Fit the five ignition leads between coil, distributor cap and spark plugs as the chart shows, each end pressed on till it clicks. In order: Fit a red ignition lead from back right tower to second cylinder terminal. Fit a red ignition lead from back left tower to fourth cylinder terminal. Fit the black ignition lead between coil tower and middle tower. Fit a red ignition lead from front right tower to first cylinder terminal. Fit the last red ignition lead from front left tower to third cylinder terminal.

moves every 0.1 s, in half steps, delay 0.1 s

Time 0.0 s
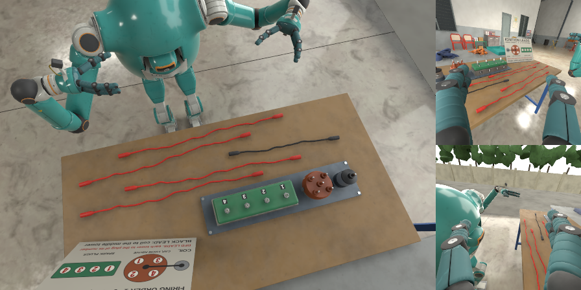C570 R419653367593508535536486408126t500425646i512574647m488574647e357722356 L554671403457507410410495542126t500575645i512426647m488426647e549723495

hold
R499492502e479490508 L499492502e501500491
R498476503498500499500e447466522 L499476502498500499500e502496478
R498460503e435444531 L498460503e500484472
R498450503498500499500e441430533 L500450504498500499500e502472473
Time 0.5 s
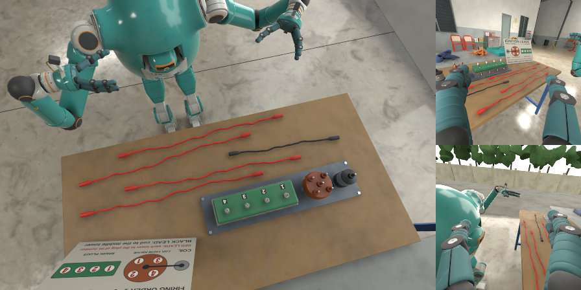C570 R419649367593508535536486408126t500425646i512574647m488574647e351719358 L554667403457506410410496542126t500575645i512426647m488426647e549723492

R500442504497500501500e451424527 L501444503e505464475
R501448503e463430527 L500446500499500502500e504462481
R500456500500502500500e474442531 L500456500e500462488
R499464497e480450534 L500464500e496466491
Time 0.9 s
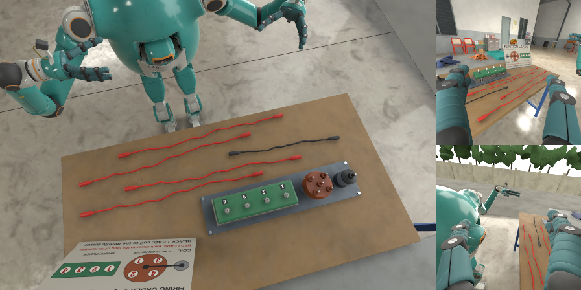C570 R418637368593508535536484408126t500425646i512574647m488574647e341702364 L554655404457505410410496543126t500575645i512426647m488426647e550715487

R501474494e482456538 L501474498503500499500e491468495
R503496490503500502500e485472537 L504496493504500500500e489478498
R503508490e489490522 L504508493504500500500
Re494502506
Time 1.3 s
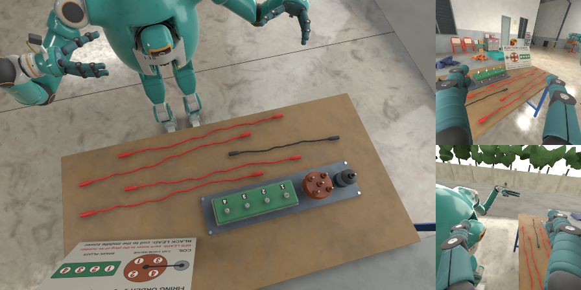C570 R419633367593508535536486408126t500425646i512574647m488574647e337693372 L554651403457506410410496543126t500575645i512426647m488426647e548708485

hold
R498494503500500500500
hold
B501502500
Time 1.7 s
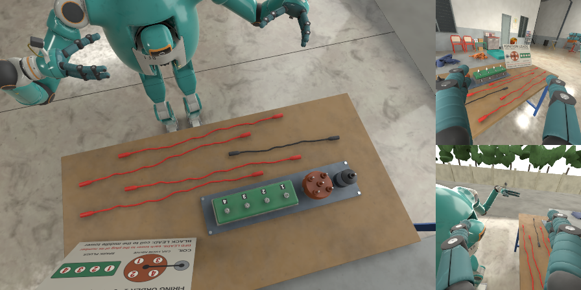C570 R419634366593508535536487408126t500425646i512574647m488574647e336693372 L554652403457507410410495543126t500575645i512426647m488426647e548708485

B504506501
B507512501
B511518501
B514523502
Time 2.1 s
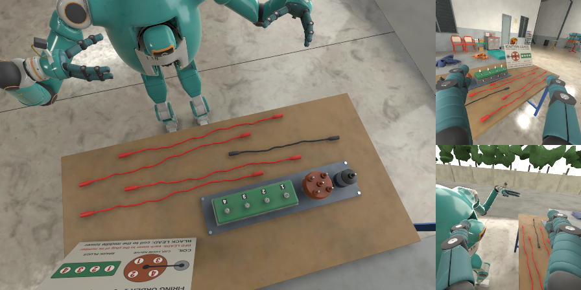C570 R422634365593507535536487408126t500425646i512574647m488574647e339693371 L558651402457507410410496542126t500575645i512426647m488426647e551708485

B517527503
B519530503
B520533503
B521535503
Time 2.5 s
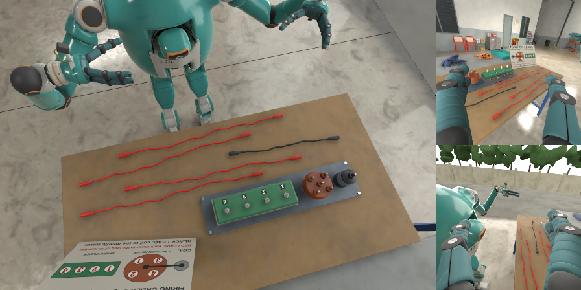C570 R437634362593508536537487408126t500425646i512574647m488574647e353693367 L573651399458507409409496542126t500575645i512426647m488426647e564708482

B521535503
L500500500 B521534503
R500500500 B520532503
B518530503
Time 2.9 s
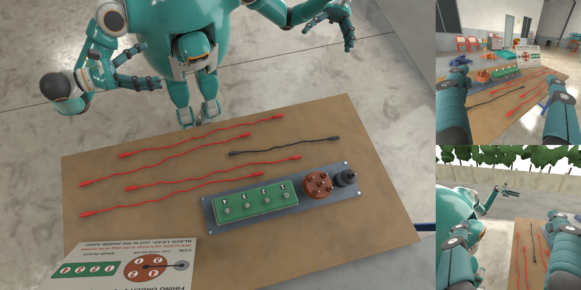C570 R456634357593508537538487408126t500425646i512574647m488574647e371693362 L591652396459507409409495541126t500575645i512426647m488426647e581708479

B516527503
B514522502
B511517501
B507512501
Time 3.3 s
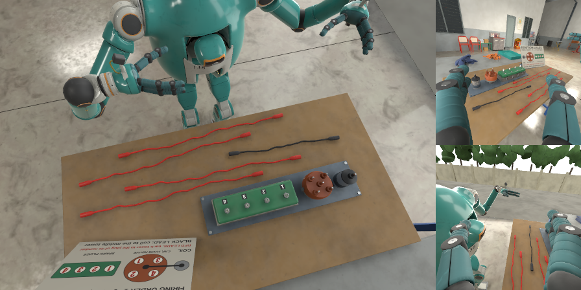C570 R470634354592508538538487409126t500425646i512574647m488574647e386693358 L605652394460507409409495540126t500575645i512426647m488426647e595708477

hold
hold
hold
hold
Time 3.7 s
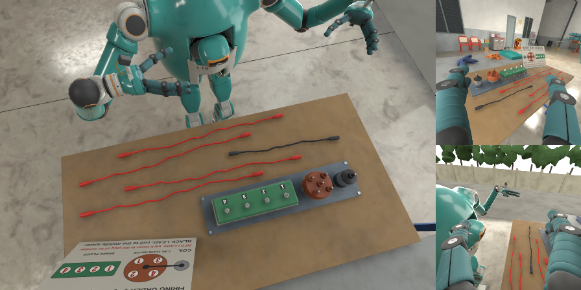C570 R472634354592508538538487409126t500425646i512574647m488574647e389693357 L606652394460507409408495540126t500575645i512426647m488426647e598708476

hold
hold
hold
hold
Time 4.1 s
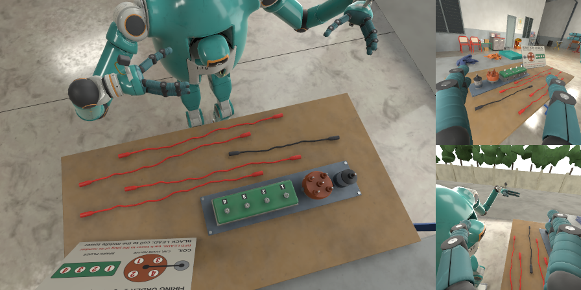C570 R472634354592508538538487409126t500425646i512574647m488574647e389693357 L606652394460507409408495540126t500575645i512426647m488426647e598708476

hold
L500500500
Rt500501500i500499500m500499500 Lt500499500i500501500m500501500
R500506496498500503500t500509500i500491500m500491500 L494504494502502497500t500491500i500509500m500509500
R501516491498502508500t500512500i500488500m500488500 L483510481504504493500t500488500i500512500m500512500
R501526482496504514500t500511500i500489500m500489500 L473520468509506489500t500489500i500511500m500511500
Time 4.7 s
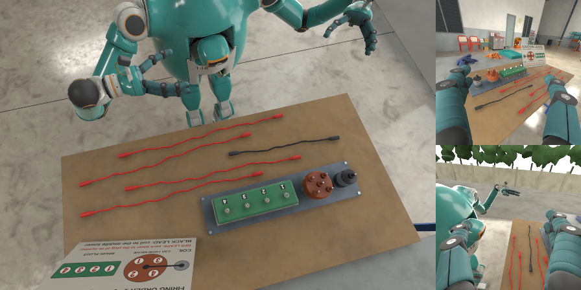C570 R472635353592510537538487409120t500431646i512568647m488568647e389692357 L605652393459509409409497541121t500570646i512432647m488432647e598708476

R500536477495504520500t500508499i500490499m500490499 L464528458513508482500t500492500i500511500m500511500
R498544471493504524500t500506500i500489500m500489500 L459532452515510479500t500493500i500511500m500511500
R496550467494506526500t500506500i500489500m500489500 L456536448516510477500t500494500i500511500m500511500
R493552465494506526500t500506500i500488500m500488500 L457538447516510477500t500494500i500511500m500511500
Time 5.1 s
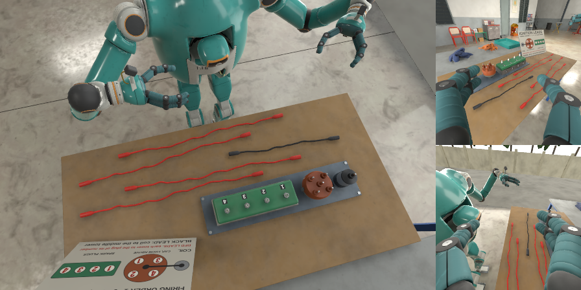C570 R472644348591525534537489408095t500441646i512554647m488554647e386689357 L597659383455523414412504547095t500558646i512446647m488446647e601706474

R489552463492506525500t500507500i500489500m500489500 L459540448516510477500t500494500i500511500m500511500
R486554464491506527500t500508500i500489500m500489500 L462542450516512477500t500493500i500511500m500511500
R484554465493506528500t500508500i500488500m500488500 L464542451516512477500t500492500i500511500m500511500
R482554464493506528500t500509500i500488500m500488500 L468542453517510475500t500491500i500512500m500512500
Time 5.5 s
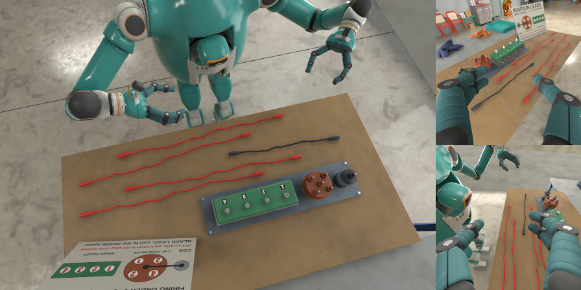C570 R469656340585545528536491407074t500450646i512541647m488541647e382685357 L588669372454542422418513556075t500551646i512459647m488459647e607701469

R480554463493508528500t500509500i500488500m500488500 L468542456517510475500t500491500i500512500m500512500
R478552463492508525500t500509500i500488500m500488500 L473542456516512477500t500491500i500512500m500512500
R475552464492506525500t500511500i500489500m500489500 L474542457516512477500t500490500i500512500m500512500
R473554463493506528500t500512500i500494500m500494500 L476542458516510477500t500489500i500506500m500506500
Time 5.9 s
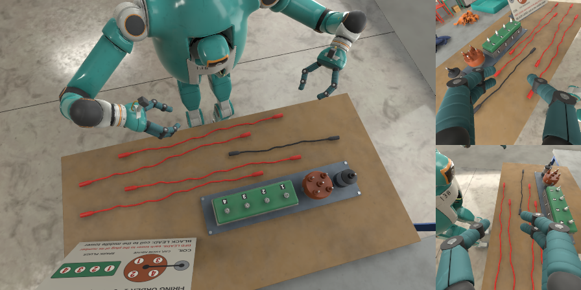C570 R465668331575562521533492406049t500460646i512527647m488527647e379680358 L582679363456559432426520565050t500540646i512472647m488472647e613693460

R470552461493506528500t500512500i500496500m500496500 L481542458516510477500t500488500i500505500m500505500e514474441
R467550462493506528500t500512500 L482542459516510477500t500487500
R467550462494506526500t500511497i500490497m500490497 L484540460516510477500t500494498i500507498m500507498
R464548462492506525500t500504500i500499500m500499500 L486538461516512477500t500483494i500515495m500515495
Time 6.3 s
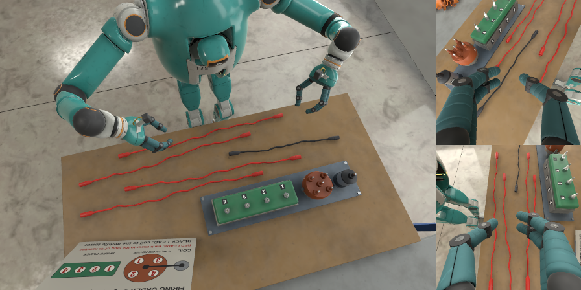C570 R457680323561578514530494405029t500475646i512521647m488521647e377676357 L577689354463574444436524573030t500526646i512479647m488479647e617687448

R461550463491506527500t500509497i500494498m500494498 L487540462516512477500t500494498i500504499m500504499
R461548463493506528500t500500501i500504501m500504501 L490538462516510477500t500487496i500507498m500507498
R460548462493506528500i500503501m500503501 L492536463517510475500t500505503i500492503m500492503
R458546461491506527500e490472501 L493536461517510475500
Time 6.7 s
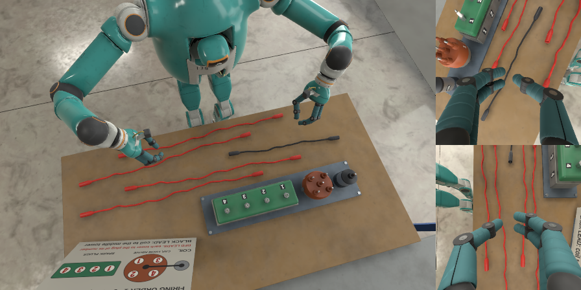C570 R449692314544589507527494404020t500481644i512518646m488518646e376673357 L575698346474586457447525581009t500514642i512488644m488488644e617682434

R457544463492506525500e490470501 L495536462516510477500
R454542464493506528500 L496534463516512477500
R454544464493506528500 L499534462516512477500
R454540464491506527500 L500532461516510477500i500499500m500499500
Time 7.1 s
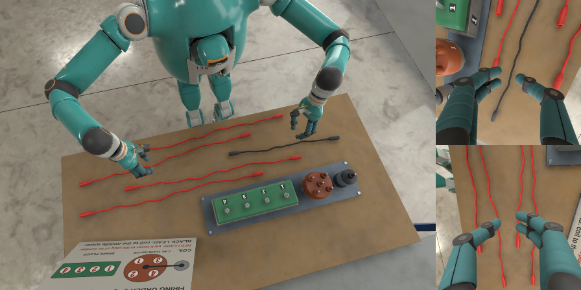C570 R438702306525597500525494403024t500479645i512520647m488520647e375668357 L575706338487595471459522589024t500521645i512480647m488480647e613679419

R453538465492506525500 L500530461516510477500
R451536464494506526500 L500528461516512477500
R453536465493506528500 L502526462516512477500
R457534467492506525500 L504524463515510479500
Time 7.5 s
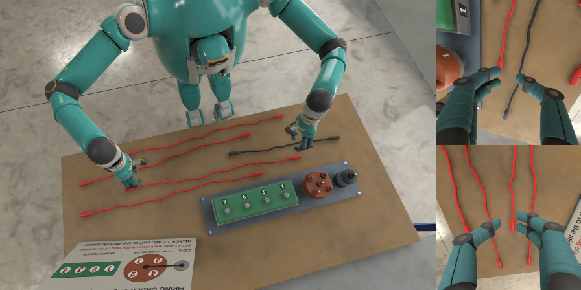C570 R427710297505600494522493403024t500479645i512520647m488520647e376668355 L575713329502599483471517594025t500521645i512480647m488480647e606675406

R459528471493504524500 L503520464514510480500e467476450
R465522477493504519500 L502516469510508483500e471474459
R474518482495504516500 L503512476508506486500
R482512487496502511500 L503508483506504490500
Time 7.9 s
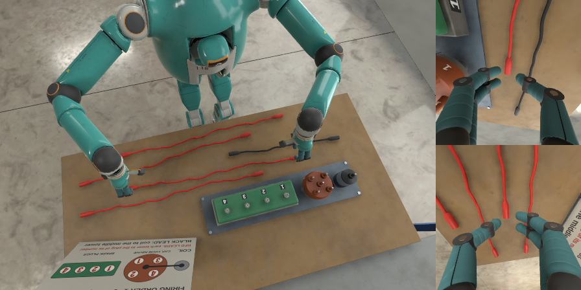C570 R419716291489599489519492402024t500479645i512520647m488520647e378668354 L577717322516598492479511597025t500521645i512480647m488480647e599671395

R488510493499502506500 L502508489504502493500
R493504496
R498500499499500502500 L500500500500502500500
L500500500
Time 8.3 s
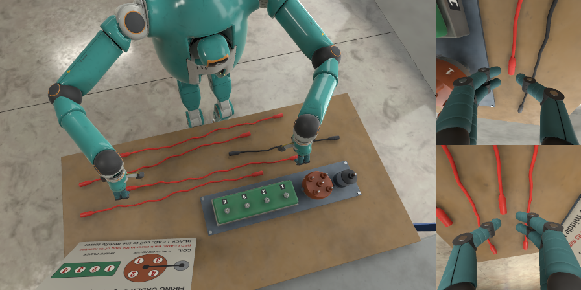C570 R416718289484598489519492402024t500479645i512520647m488520647e379668353 L577718320520598495481509598025t500521645i512480647m488480647e595669391

R500500500
hold
R503510502 L500510500
R510522506 L502524504
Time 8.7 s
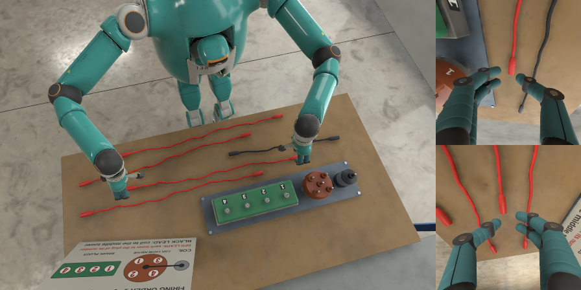C570 R416718289484598488519491402024t500479645i512520647m488520647e379668353 L577718320519598495482509598025t500521645i512480647m488480647e595669391

R513534510 L504536505
R511542509500498500500 L505542503
R506542506 L503540502
R505536503t500501500i500499500m500499500 L502536501t500499500i500502500m500502500
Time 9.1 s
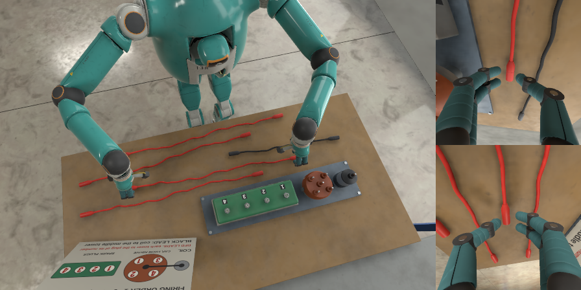C570 R419726291484598488520491402024t500479645i512520647m488520647e379672354 L578726321519598495482509598025t500521645i512480647m488480647e596672393

R502526501t500505500i500495500m500495500 L500526500t500495500i500506500m500506500
R500518500 L500518500
R500510500t500505500i500495500m500495500 L500510500t500495500i500506500m500506500
Rt500505500i500494500m500494500 Lt500495500i500506500m500506500
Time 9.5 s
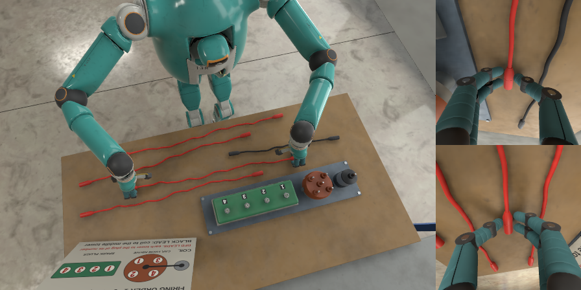C570 R419731292484598488520491402016t500483645i512516647m488516647e380674355 L578731321519598495482509598016t500517645i512484647m488484647e595675393

Rt500505500i500494500m500495500 Lt500495500i500506500m500506500
Rt500501500i500499500m500499500 Lt500499499i500502499m500502499
Rt500517492i500487494m500487494 Lt500483491i500514493m500514493
Rt500531482i500475487m500476488 Lt500469481i500525486m500525486
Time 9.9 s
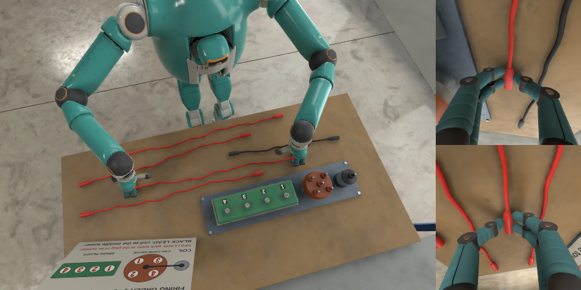C570 R419731292484598488520491402012t500484646i512514648m488514647e380674355 L578731321519598495482509598012t500516646i512487647m488487647e595675393

Rt500538473i500468481m500469482 Lt500462474i500531482m500530482
Ri500469482 Lm500529483
hold
R501488498499502497500t500536475i500468482 L500488500499498502500t500464476
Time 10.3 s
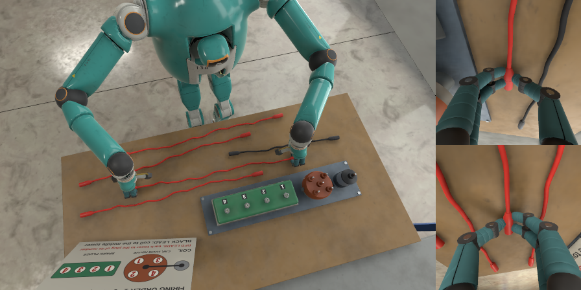C570 R419731292484598488520491402008t500487644i512513646m488512646e380675355 L578731321519598495482509598008t500514644i512488646m488489646e595675393

R503468499498506492500 L500468500496494507500
R509442501495510485500t500534478i500470484m500472485 L501440498490492513500t500467479i500529484m500527485
R515424502496512479500t500529483i500474487m500476488 L501422498487488518500t500471483i500525487m500523488e524482514
R528412500496516475500t500526486i500477489m500479490 L503412499485484521500t500474486i500522489m500521490
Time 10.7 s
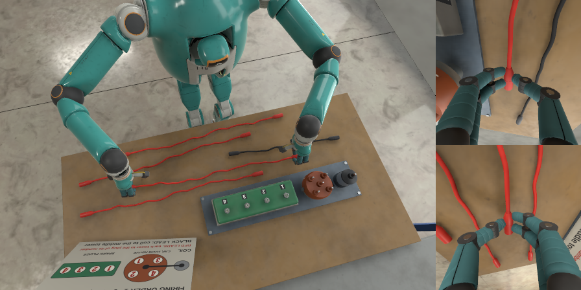C570 R421722292491599486514488402008t500487644i512513646m488512646e378672355 L578722321513599491476512596008t500514644i512488646m488489646e598673395

R539408500494518471500 L504410498486482524500
R548412501492520470500t500527485 L506412494485480526500
R556420500494522471500 L507420492482478526500
R564430501494522471500 L510428492482478526500
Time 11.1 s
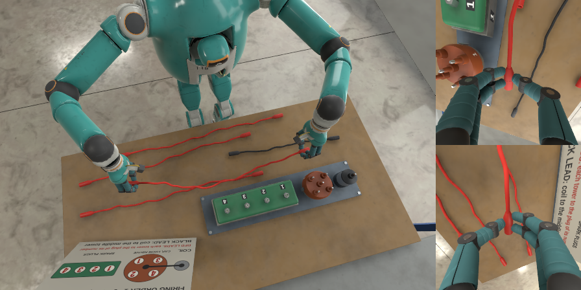C570 R430703292510598482496482402008t500487644i512513647m488512646e376667355 L578703319497598479460518590009t500514644i512488646m488489646e603668398

R571436502494522471500 L512436491485480526500e514496515
R576444501494522471500 L513444489485478526500
R579450500494522471500 L513450489483478525500
R583458501493522473500 L514456488483478525500
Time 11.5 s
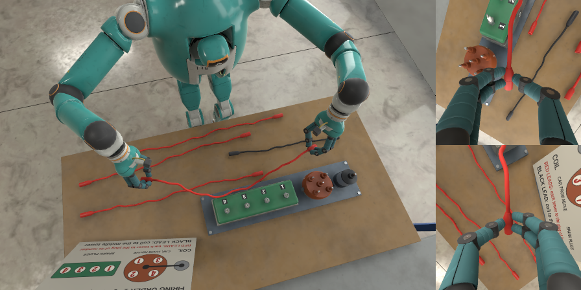C570 R446689292527593474475481405008t500487644i512513647m488512646e380668352 L581689317483592465442519579009t500514644i512488646m488489646e607666402

R588462501491522472500 L513462487483476525500
R589468499491522472500 L514468485481476524500
R593474497491524472500 L513472482482478522500
R595480496490524473500 L513478482482478522500
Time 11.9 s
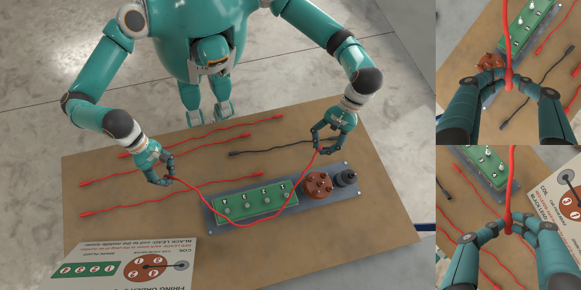C570 R466681291540584463455483412008t500487644i512513647m488512646e388671347 L583680313474582450426517565009t500514644i512488646m488489646e610668407

R597486497490522473500 L512484479480476523500
R601490495489522472500 L513490478478476522500
R601498495486524473500 L512492477479478520500
R604504494485524475500 L511498474479478520500e492542514
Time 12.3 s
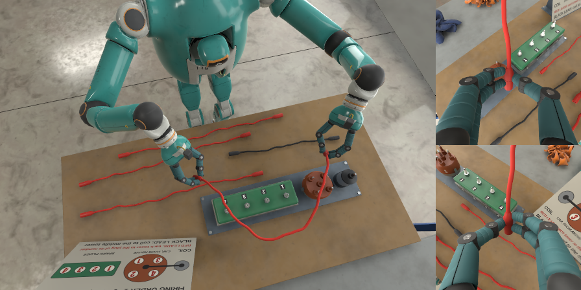C570 R488678290549571449437488423008t500487644i512513647m488512646e401677342 L586677308472569433413512548009t500514644i512488646m488489646e611673411

R606508491485522475500t500529483i500475487m500477489 L508504470477478519500
R604514485483520474500 L508512467475478518500
R602522484480520474500t500532480i500472485m500474487e578544509 L507516465475478515500
R599530482479520476500t500535477i500469483m500472485e579546516 L503524460473480514500t500472484i500524487m500522489
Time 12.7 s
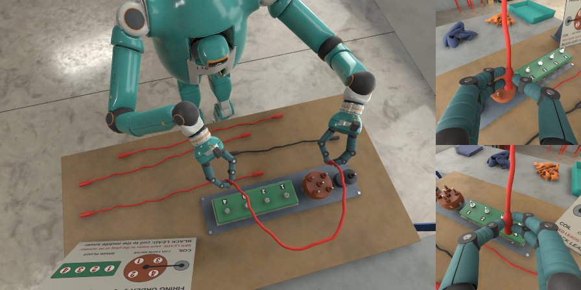C570 R511679287551554433424493436008t500487644i512513646m488512646e418686341 L588678301476552418405505531009t500514644i512488646m488489646e609682413

R598534479478518475500t500536475i500468481m500470483e581548525 L500528456471482513500t500474486i500523489m500520490
R589542476478514478500 L500534456472486511500t500472484i500524487m500522489
R579542473478510482500 L498534457472488509500t500473485i500524488m500521490
R562540474480508486500 L495534462476492505500t500474486i500523489
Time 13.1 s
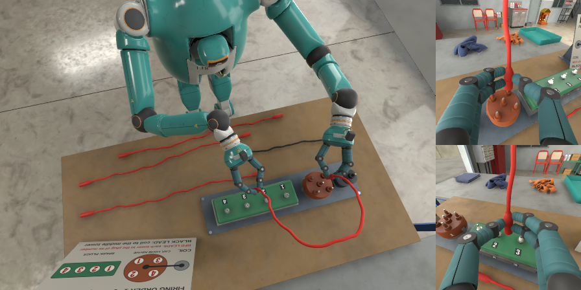C570 R532686283550534420416499446008t500487644i512513646m488511646e436696346 L588683291482532407402501519008t500514644i512488646m488489646e602694414

R546534478483506490500 L495530469482494503500t500470483i500526487m500523488
R529526482488504493500 L497520477487496502500t500471484i500525487
R516520489491502495500t500534478i500470483m500473485 L497516486493498500500t500474486i500523488m500520490
R509512493t500529483i500474486m500477488 L496508491496498500500
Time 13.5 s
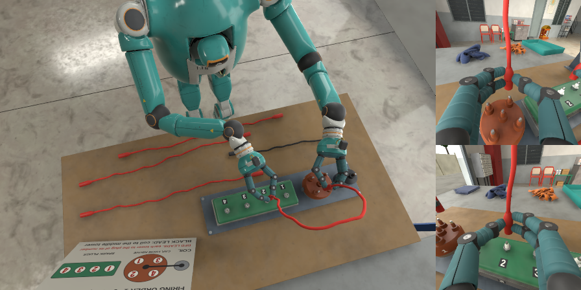C570 R542692278549521415413500450008t500487644i512513646m488511646e446701351 L587688285485519403401501515008t500514644i512488646m488489646e595700412

Rt500526486i500476488m500479490
hold
hold
hold
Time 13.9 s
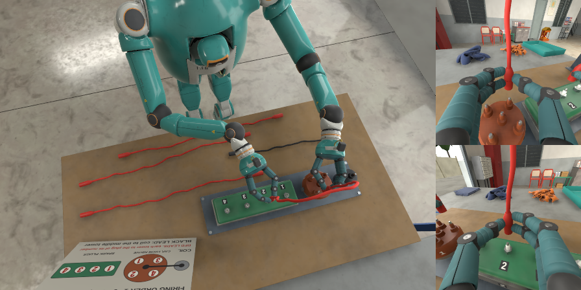C570 R543693278549519415413500450008t500487645i512513646m488511646e447702352 L587689284486518403401501514009t500514644i512488646m488489646e594701412

hold
hold
hold
hold
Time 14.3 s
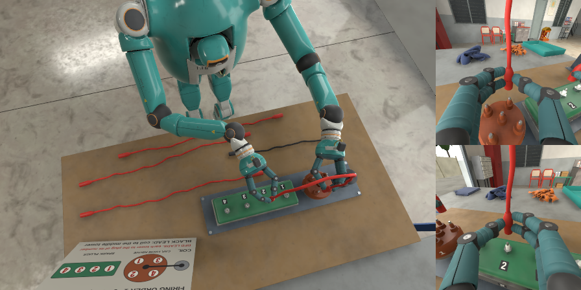C570 R543693278549520415413500450008t500487645i512513646m488511646e447702352 L587689284486518403401501514009t500514644i512488646m488489646e594701412

hold
hold
hold
hold
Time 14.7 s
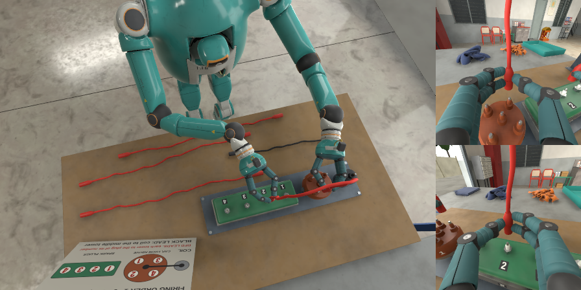C570 R543693278549520415413500450008t500487645i512513646m488511646e447702352 L587689284486518403401501514009t500514644i512488646m488489646e594701412

hold
hold
hold
hold
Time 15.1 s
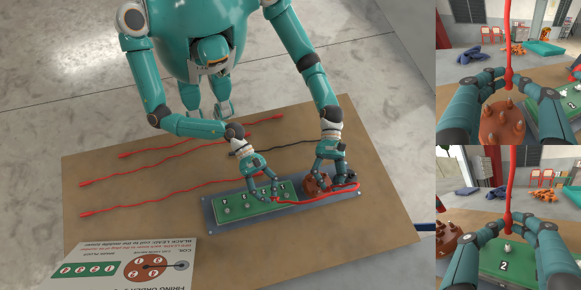C570 R542693278549520415413500450008t500487645i512513646m488511646e447702352 L587689284486518403401501514009t500514644i512488646m488489646e594701412

R501510505499500502500e498500499 L497510501
R504520509500500504500 L493522503501500498500
R503522507 L493526503
R502518504 L497518501501502498500
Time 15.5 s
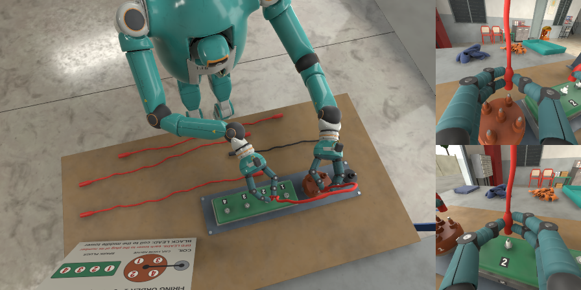C570 R543696279548520415413498450008t500487645i512513646m488511646e447702352 L586692284486519403401502514009t500514644i512488646m488489646e593702413

R499518502 L500518500
R499518502 L500518500
R500520500 L500522500
R502522501 L500524500
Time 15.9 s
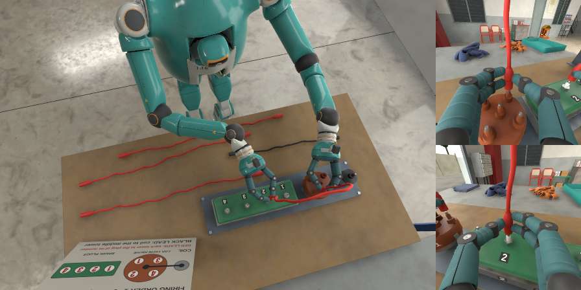C570 R543700279548520415413498450008t500487645i512513646m488511646e447704354 L586696284486519403401502515009t500514644i512488646m488489646e593703413

R500530500501500503500 L500528500
R501534498e500506504 L498532499503500499500
R502532497503500502500e501502503 L499534497
R500540496t500530482i500473485m500476488e501504503 L500540496505500499500t500471483i500527485m500523488
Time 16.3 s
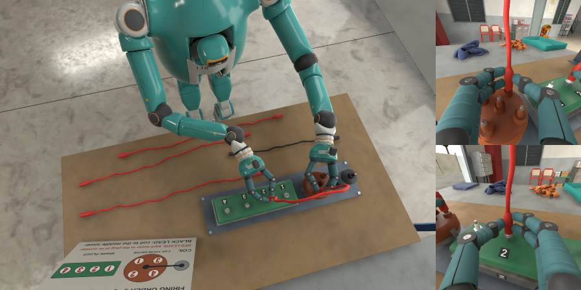C570 R543705279548520415413497450008t500487645i512513646m488512646e447705355 L586701284486519403401503515009t500514644i512488646m488489646e593704414

R501540494505500503500t500533479i500470483m500473486 L501540494507500500500t500467480i500529483m500526486
R501542494507500504500t500537474i500469482m500470483 L500540493t500464477i500532481m500529484
L500534493507500500500t500464475i500531482m500529483
Rt500536475 Li500531483
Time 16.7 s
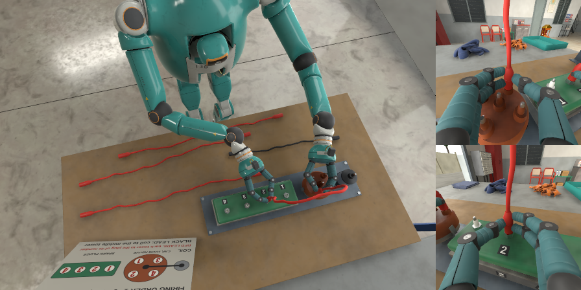C570 R543706279549521415414497450008t500487644i512514646m488512646e447705356 L586702284486519403401503515008t500513644i512488646m488489646e592704414

R501524494 L501524494t500464476
R500516496503502502500 L500516496504500500500
R500512496 L502512497
R502510497502500501500 L502510497
